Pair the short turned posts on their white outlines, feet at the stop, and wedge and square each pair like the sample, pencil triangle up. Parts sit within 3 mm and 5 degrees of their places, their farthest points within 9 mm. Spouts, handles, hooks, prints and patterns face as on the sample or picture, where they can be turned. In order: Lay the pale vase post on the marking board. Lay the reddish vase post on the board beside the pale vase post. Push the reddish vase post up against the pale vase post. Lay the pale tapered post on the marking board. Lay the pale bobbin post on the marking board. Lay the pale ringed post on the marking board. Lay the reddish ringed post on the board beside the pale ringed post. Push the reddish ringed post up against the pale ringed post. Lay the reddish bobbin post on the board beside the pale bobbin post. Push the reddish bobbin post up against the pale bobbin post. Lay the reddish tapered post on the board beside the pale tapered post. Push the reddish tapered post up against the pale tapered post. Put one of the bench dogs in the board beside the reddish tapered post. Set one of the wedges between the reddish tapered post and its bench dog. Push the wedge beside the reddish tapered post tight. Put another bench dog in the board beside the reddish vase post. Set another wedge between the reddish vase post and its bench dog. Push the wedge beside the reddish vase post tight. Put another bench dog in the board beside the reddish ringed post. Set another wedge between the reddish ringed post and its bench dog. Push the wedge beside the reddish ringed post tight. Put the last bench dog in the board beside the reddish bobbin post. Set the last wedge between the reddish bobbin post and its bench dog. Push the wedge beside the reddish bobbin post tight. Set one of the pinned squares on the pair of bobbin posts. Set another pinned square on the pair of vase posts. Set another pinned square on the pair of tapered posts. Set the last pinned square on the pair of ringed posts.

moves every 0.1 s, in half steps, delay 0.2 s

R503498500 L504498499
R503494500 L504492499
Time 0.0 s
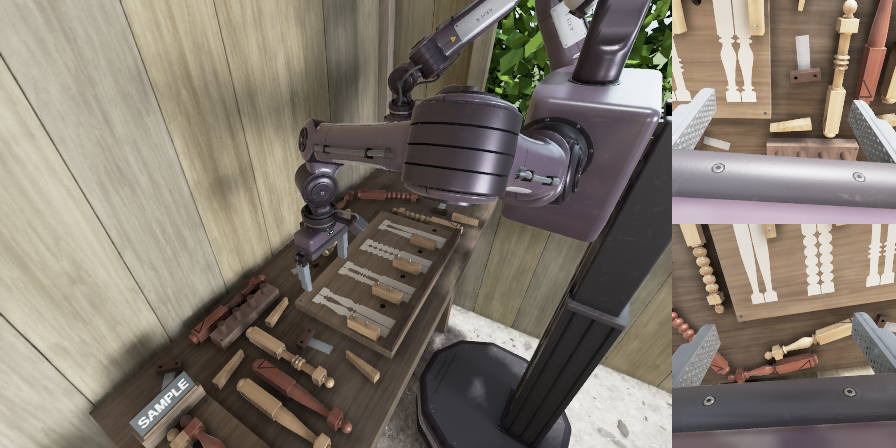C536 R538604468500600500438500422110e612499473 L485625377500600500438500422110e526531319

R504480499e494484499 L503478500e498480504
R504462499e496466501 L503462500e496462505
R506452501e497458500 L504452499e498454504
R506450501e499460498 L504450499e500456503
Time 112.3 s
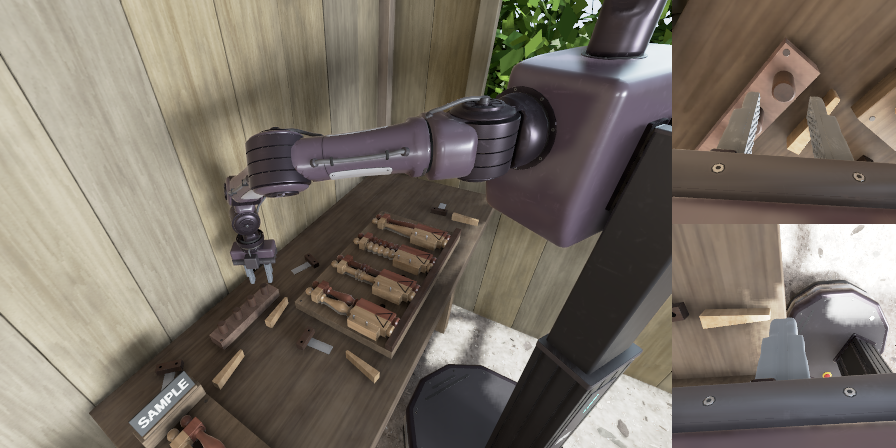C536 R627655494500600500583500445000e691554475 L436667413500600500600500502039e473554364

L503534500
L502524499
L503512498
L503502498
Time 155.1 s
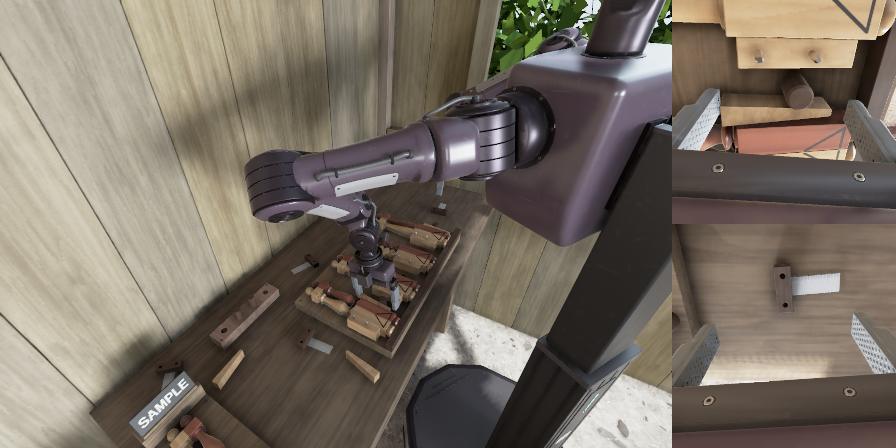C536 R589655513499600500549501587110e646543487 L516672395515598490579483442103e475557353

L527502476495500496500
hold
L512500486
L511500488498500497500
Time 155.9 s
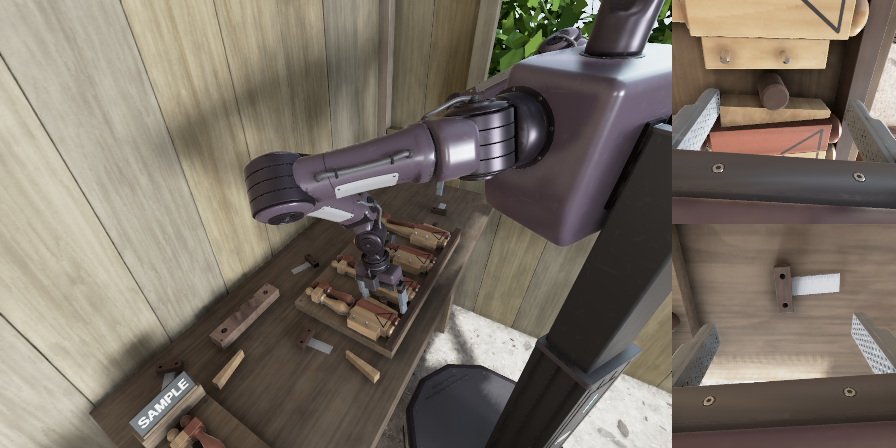C536 R589655513499600500549500587110e646543487 L520673393516598490579482442103e475558352

hold
hold
hold
hold
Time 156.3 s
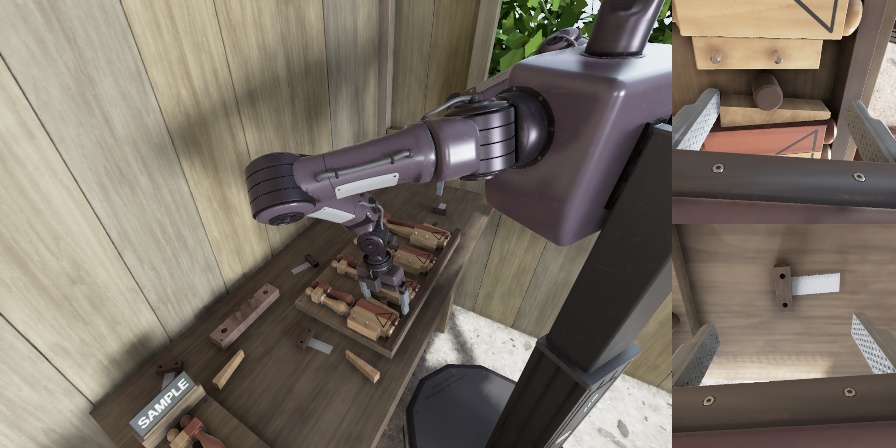C536 R589655513499600500549500587110e646543487 L521673392515598490579482442103e475558352

hold
L506500491496500498507
L504500495499500498500
L502500499500500500500
L500500500
L500500500500500500500
hold
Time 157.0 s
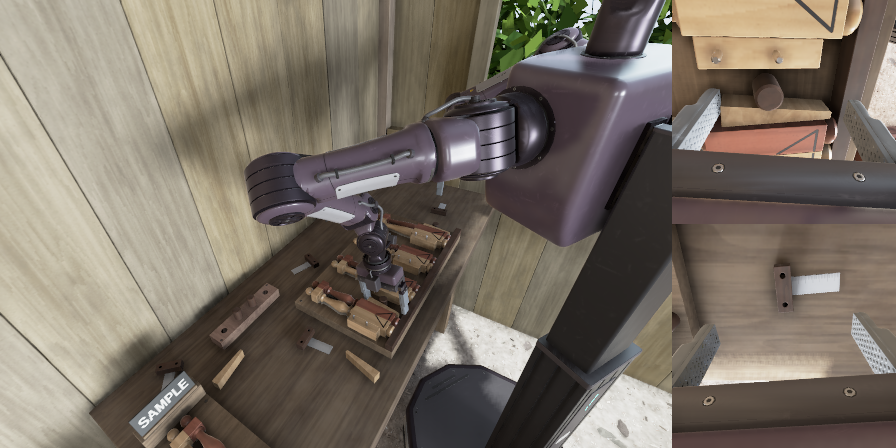C536 R589655513499600500549500587110e646543487 L521673392515598490579482442103e475558352

hold
hold
L502498499
L502488499
L500472500501498502500
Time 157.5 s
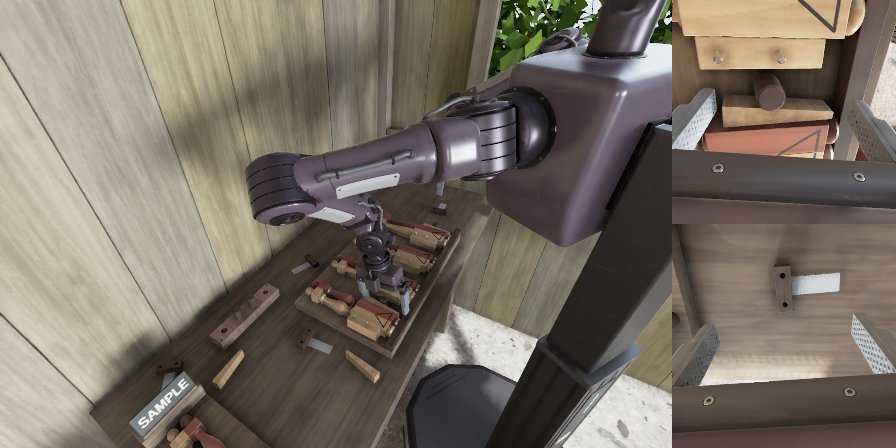C536 R589655513499600500549500587110e646543487 L521673393516598490579482442110e475558352

L484452499500496503500
L462432498500494503500
L434432497501488504460
L407452497500482507460
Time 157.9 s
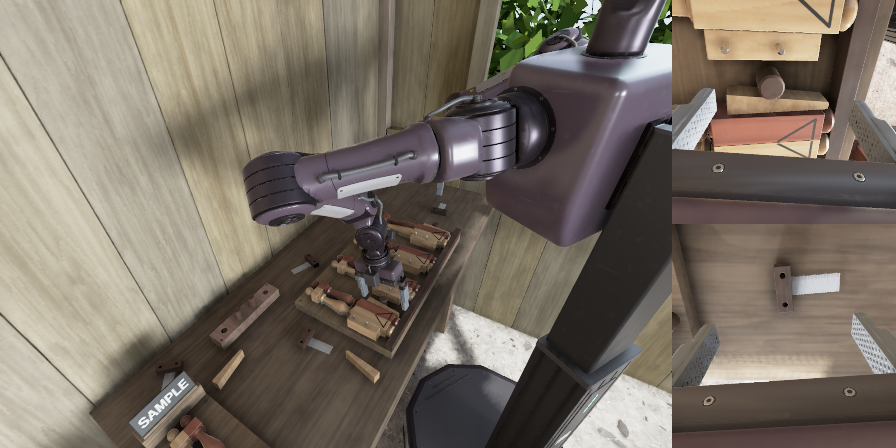C536 R589655513499600500549501587110e646543487 L518665393515598491580483443110e476554344

L388474498500478507460
L381490498500478507500
L380496499500478507500
L381498498500478507460
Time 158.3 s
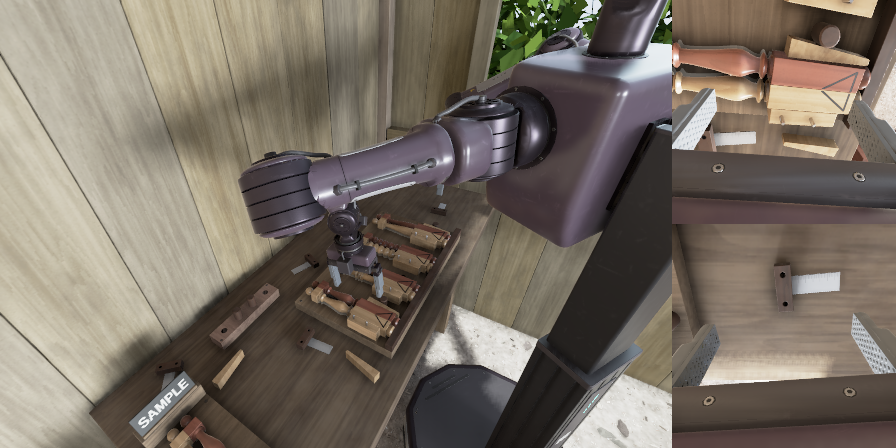C536 R589655513499600500549500587110e646543487 L496656392512599493588487455105e480551333

L383498497501478509460
L383498497501478509469
L386498497503478508500
L384496499503478508500
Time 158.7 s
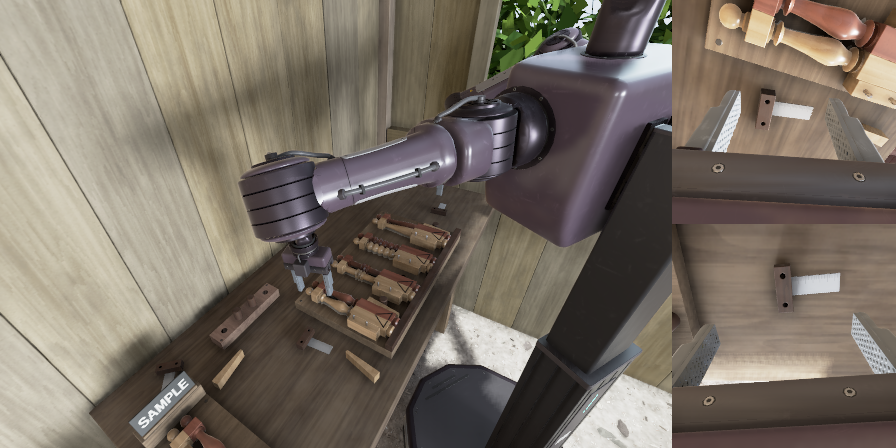C536 R589655513499600500549500587110e646543487 L469656392507600495595492471063e480550333

L383498497503478508500
L382500500503478508500e481506550
L388508498502480506500e479504564
L396520498502480506500
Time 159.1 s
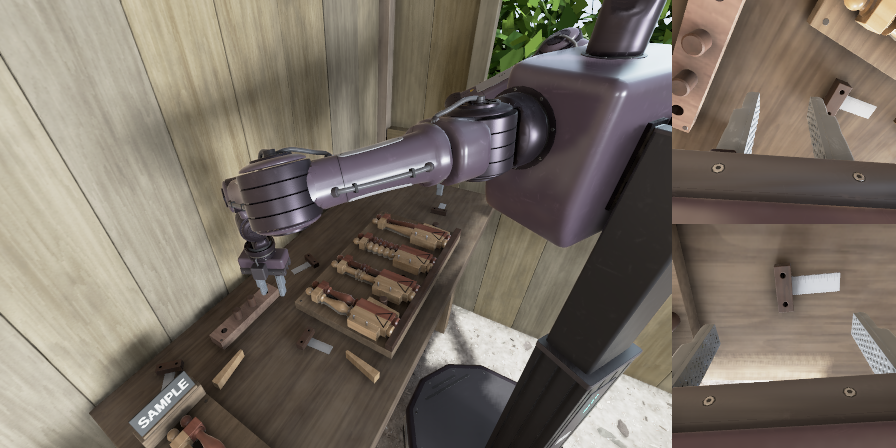C536 R589655513499600500549500587110e646543487 L442656392504600498599496488039e477551340

L418528499502484506500
L457532498501492504500
L484524499
L499510496
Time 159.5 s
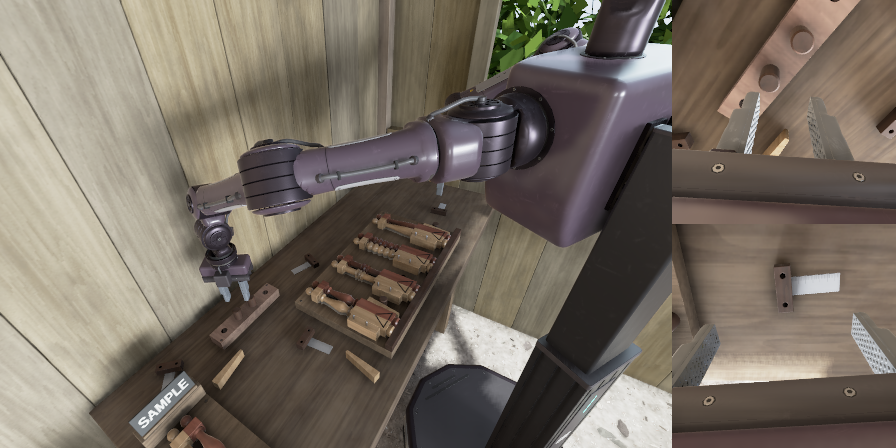C536 R589655513499600500549500587110e646543487 L422661392501600500600499501039e474554354

hold
hold
hold
L503512500
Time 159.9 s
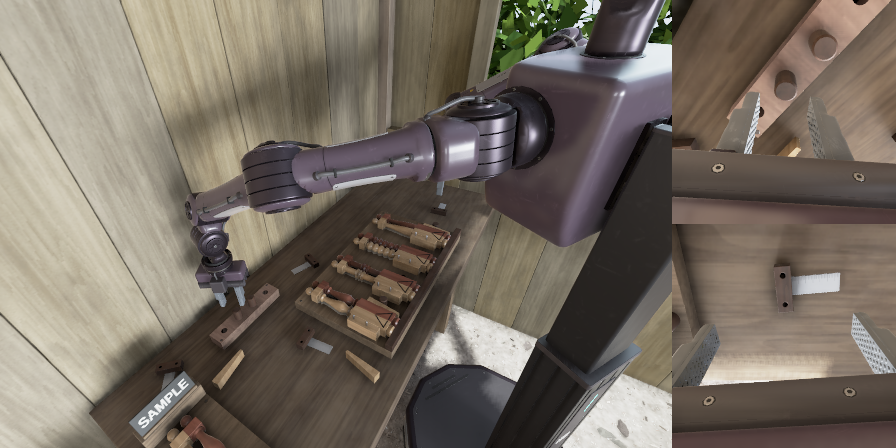C536 R589655513499600500549500587110e646543487 L421664391500600500600500501039e474555355

L506526501
L506534501
L504538499501498502500
L503534498
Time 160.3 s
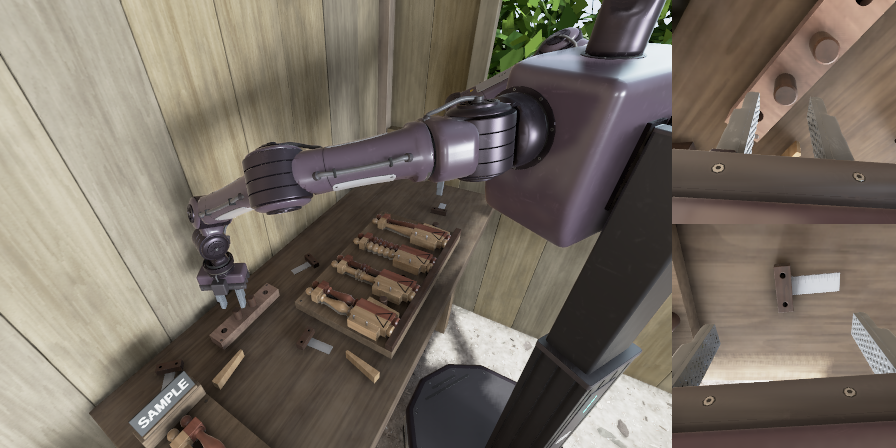C536 R589655513499600500549500587110e646543487 L421668392500600500600500501039e474557357

L503526498
L504514499
hold
hold
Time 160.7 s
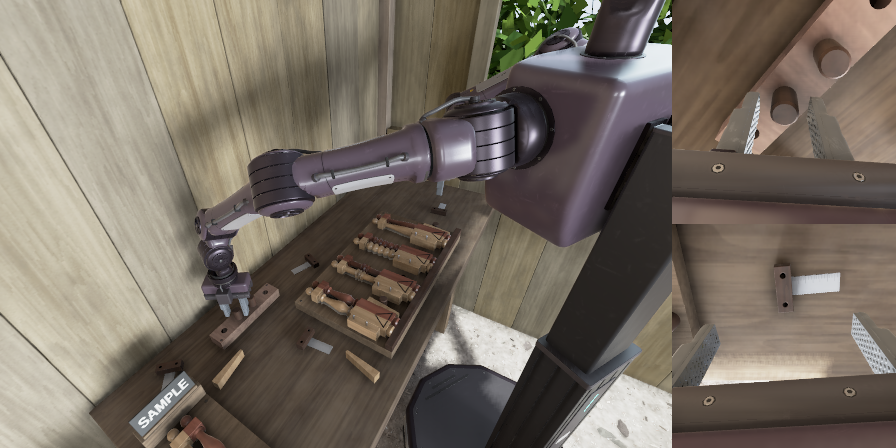C536 R589655513499600500549500587110e646543487 L421675392499600500600501502039e474560360

L502496499500500500461
hold
hold
hold
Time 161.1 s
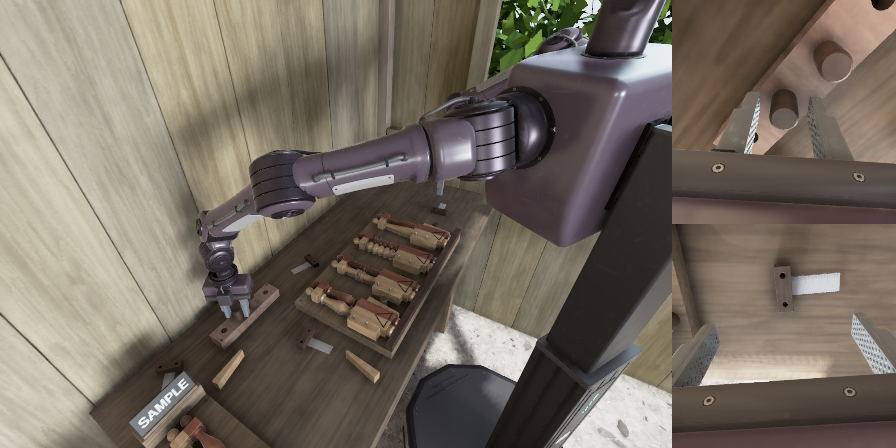C536 R589655513499600500549500587110e646543487 L421675392499600500600501502034e474561360

hold
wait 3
L503480498
L503462498
L503444498
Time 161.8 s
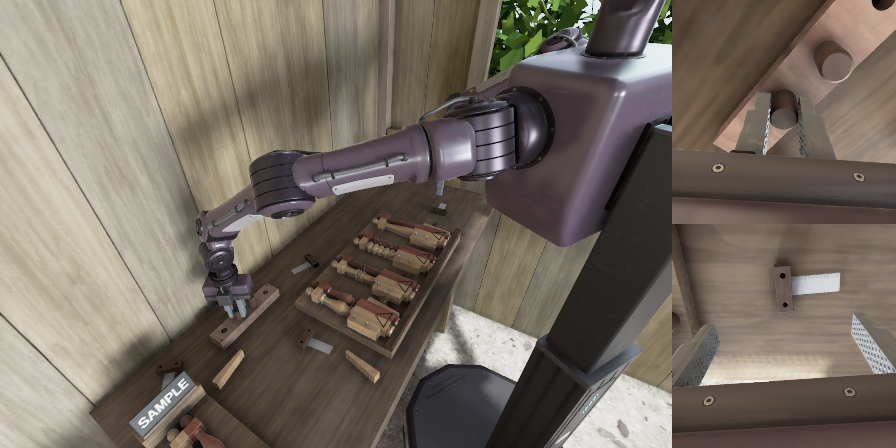C536 R589655513499600500549500587110e646543487 L421675392500600500600500502021e474560359

L507432500
L520430503500502500500
L539440510500506500500
L573458517500512500500
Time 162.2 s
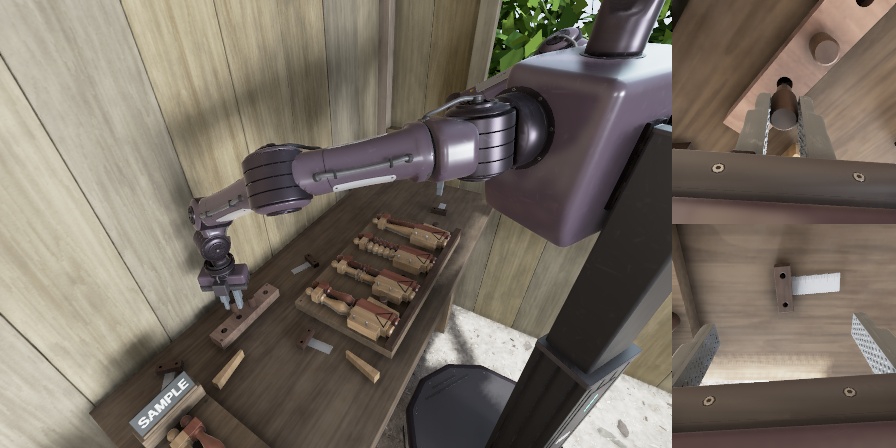C536 R589655513499600500549500587110e646543487 L422663392499600500600501502021e474554351

L602474526499516498500
L617486530499516498500
L620496531500516500500
L621500530500518500500
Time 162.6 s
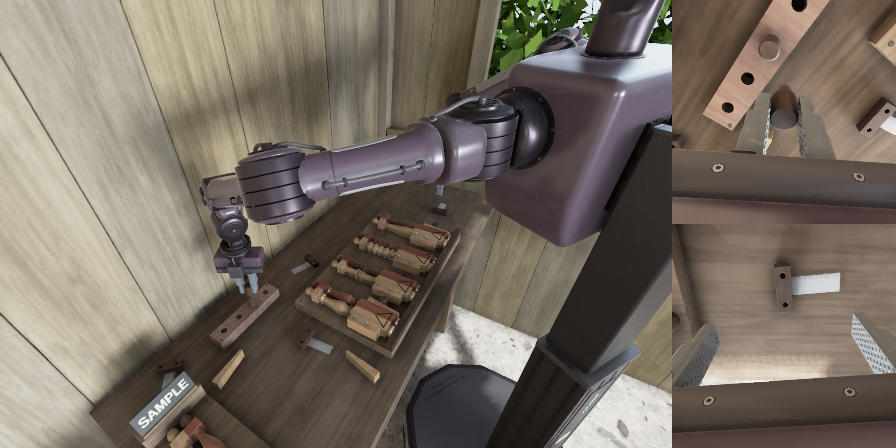C536 R589655513499600500549500587110e646543487 L439655397499600500600501492021e477551341

L620498531500518497500
L620498531500518497500
L620500531499518498500
L620500531500518500500e486502539
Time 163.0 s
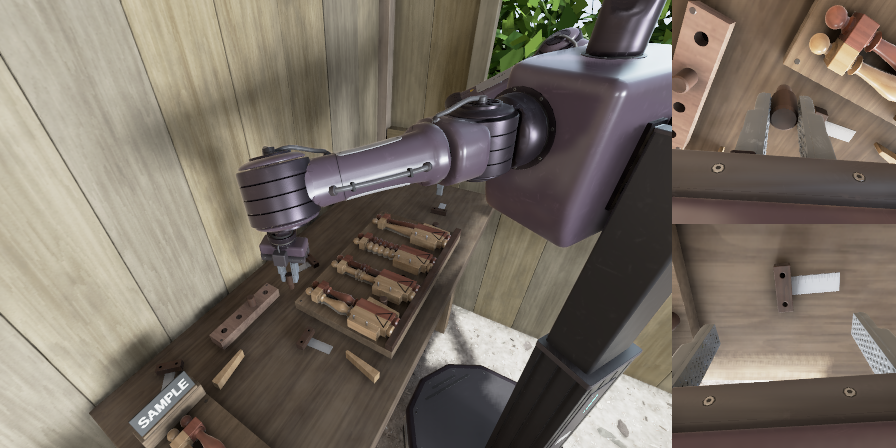C536 R589655513499600500549500587110e646543487 L465654404499600500598501479021e477551339

L620498531500516500500e485500548
L618498532500516500500e485506562
L618500529499518498500e484508575
L618498529500518497500e492510589
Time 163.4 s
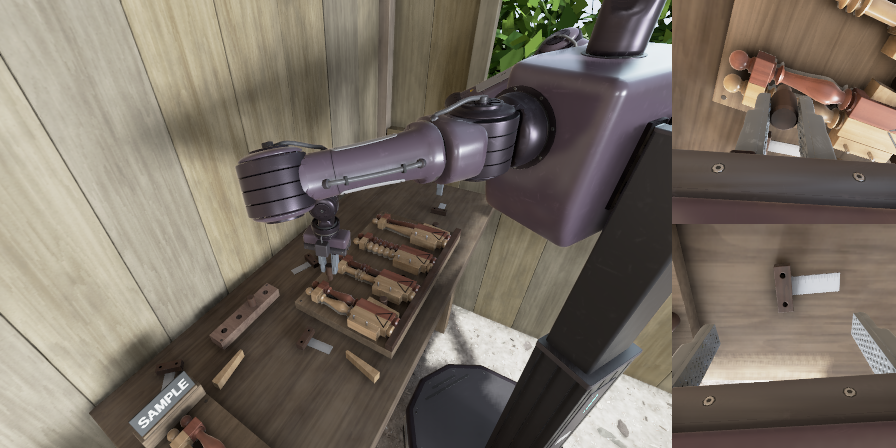C536 R589655513499600500549500587110e646543487 L491655411499600500594501466021e475552349

L617498530502518499500
L618502529500518500500
L616510529500516500500
L604530527500514500500
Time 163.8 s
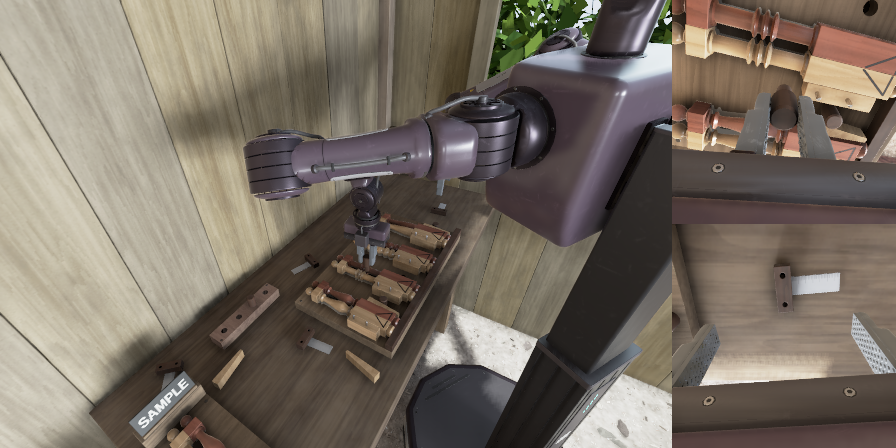C536 R589655513499600500549500587110e646543487 L517655417500600500588500453021e474555370

L587546522500512500500
L552548512502508499500e525530560
L521538502502504499500
L503520498
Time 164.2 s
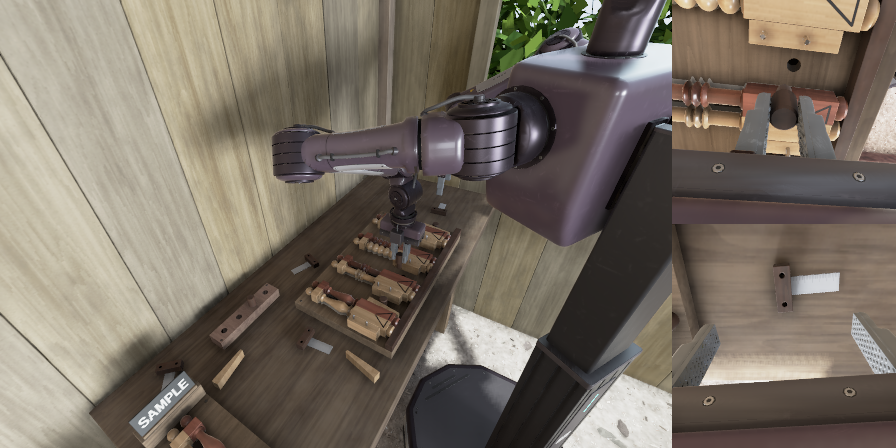C536 R589655513499600500549501587110e646543487 L538663423499600499583500445021e480563391

L499506498
hold
hold
hold
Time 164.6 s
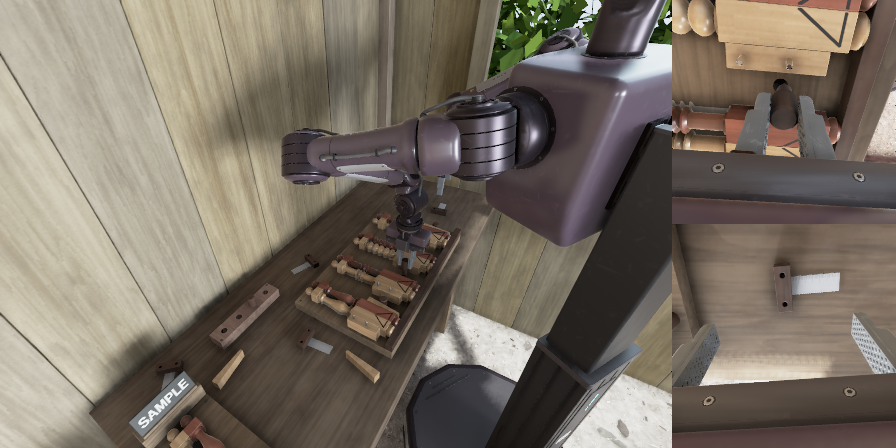C536 R589655513499600500549500587110e646543487 L539667423500600500583500444021e481564392

hold
L500500497
hold
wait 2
L499500498
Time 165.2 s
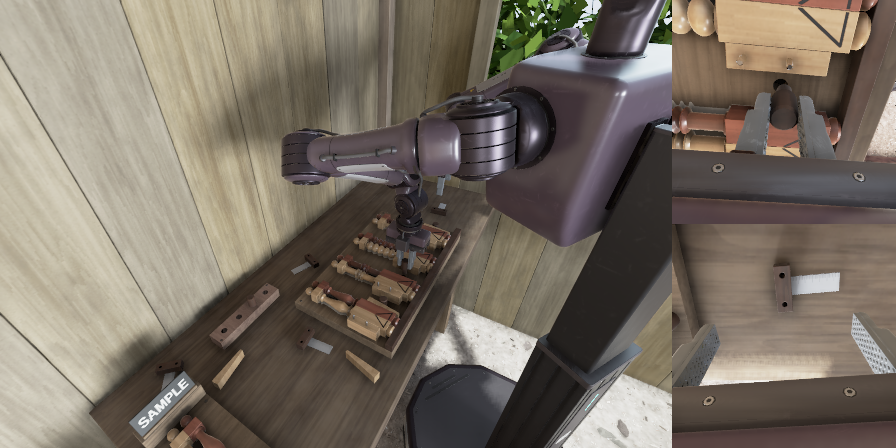C536 R589655513499600500549501587110e646543487 L539667423500600500583500444021e481564392

L499506498
L498510497
L496510498
L497508500
L499510498
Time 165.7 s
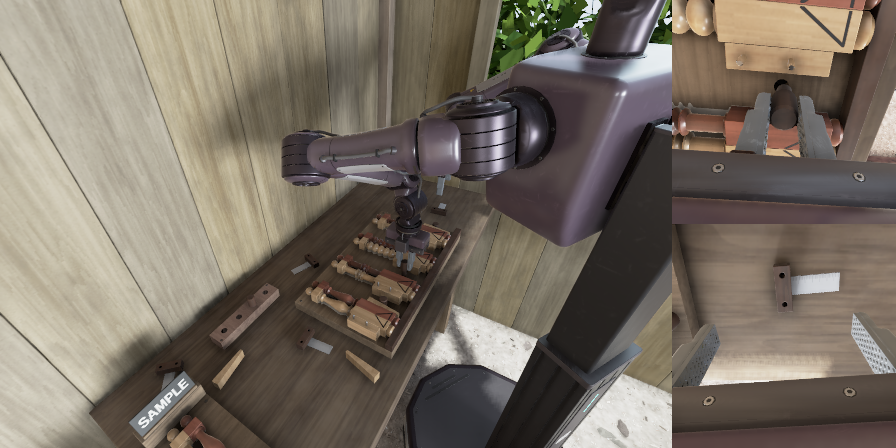C536 R589655513499600500549501587110e646543487 L538668423500600500583500444021e481565391

L502510499
L502510499
L502510499
L500510497
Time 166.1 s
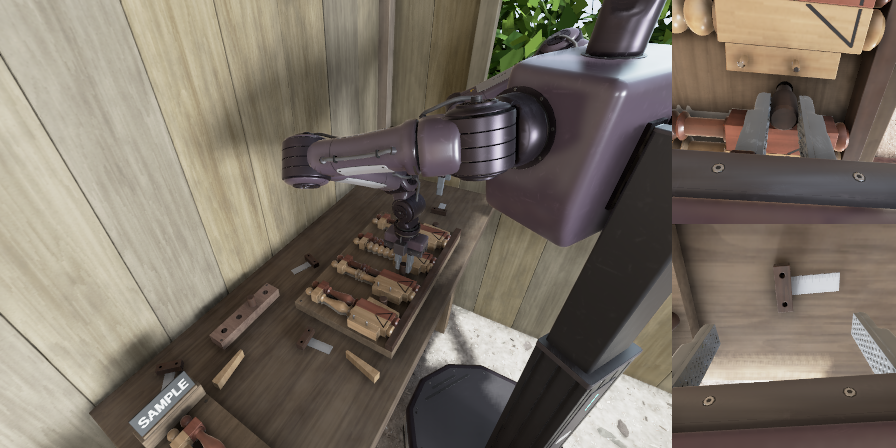C536 R589655513499600500549501587110e646543487 L538671423500600500583500444021e481566391

L500512497
L500514497
L500514497
L500512497
